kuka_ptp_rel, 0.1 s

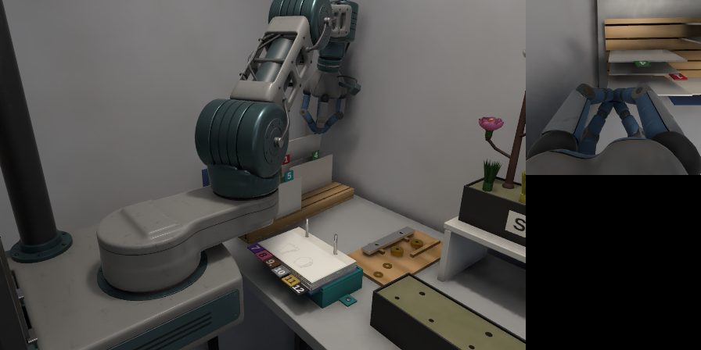R joints 1 -24 45 57 -30 72 -84, 661 271 184, 1 17 -99, -73 67 11, 3, tips 0 -10 156, 11 0 156, 0 12 156, -11 0 157. Torso joints 586. Base. Camera -110 -505 471, 55 75 -37, 80 -60 -2

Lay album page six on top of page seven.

PTP_REL {A1 2.43, A2 1.32, A3 -3.06, A4 3.45, A5 -5.96, A6 -4.28, A7 3.29}
GRIP(0.0)
